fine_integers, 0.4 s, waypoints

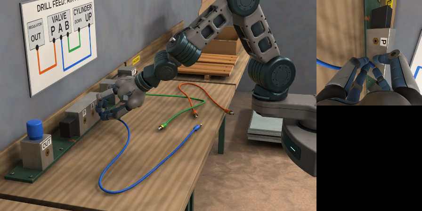R 742 -49 921, 73 -25 -64, 20 -82 54, 22, tips 0 -14 162, 26 0 153, 0 27 153, -9 0 161. Base. Camera 626 1301 1445, -4 -94 -35, -100 4 -1
74178,-4919,92104,24372,5580,9921,2192,0,-1391,16240,2644,0,15256,0,2701,15266,-946,0,16089,0,0,0

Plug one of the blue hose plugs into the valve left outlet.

75751,-5891,92237,24255,5526,10028,1892,0,485,15312,3705,0,15582,0,3757,15562,869,0,15134,32,0,-21
